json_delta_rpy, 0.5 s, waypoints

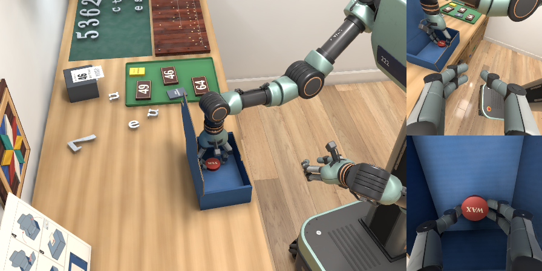R 627 -165 840, 0 0 -100, 98 -18 0, 43, tips 0 -30 146, 12 30 147, -12 29 147. L 435 94 1018, 0 -82 -57, -99 -8 11, 22, tips 0 20 145, 12 -19 147, -12 -19 146. Base. Camera 1031 791 1957, -26 -67 -69, -93 36 0

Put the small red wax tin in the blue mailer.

{"right": {"position": {"x": -0.4, "y": 0.0, "z": -1.0}, "rotation": {"roll": 0.0, "pitch": -0.1, "yaw": 0.0}, "grip": 0.49, "thumb": {"thumb_x": 0.0, "thumb_y": -10.1, "thumb_z": -0.4}, "index": {"index_x": 0.0, "index_y": 10.3, "index_z": -0.1}, "middle": {"middle_x": 0.0, "middle_y": 10.3, "middle_z": -0.1}}, "left": {"position": {"x": 0.1, "y": -0.2, "z": 0.0}, "rotation": {"roll": -0.1, "pitch": 0.1, "yaw": -0.2}, "thumb": {"thumb_x": 0.0, "thumb_y": 0.3, "thumb_z": 0.1}, "index": {"index_x": 0.0, "index_y": -0.1, "index_z": -1.0}, "middle": {"middle_x": 0.0, "middle_y": -0.3, "middle_z": 0.1}}, "base": {"forward": -0.2, "left": 0.2, "turn_left": 0.0}}
